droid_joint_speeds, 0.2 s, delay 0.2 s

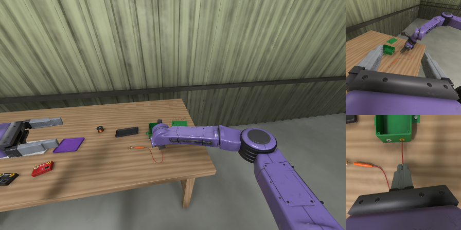R joints 95 15 77 87 -91 -76 -92, 596 32 38, 50 12 -86, 23 -97 0, 1. L joints 138 104 64 107 -5 -80 138, 446 352 309, 42 -88 -19, -91 -41 -11, 94. Torso joints 642. Camera 137 -8 574, 81 -7 -59, -9 -100 0

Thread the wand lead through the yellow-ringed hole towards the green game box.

[0.00, 0.00, 0.00, 0.00, 0.00, 0.00, 0.00, 0.96, 0.00, 0.00, 0.00, 0.00, 0.00, 0.00, 0.00, 0.00, 0.000]
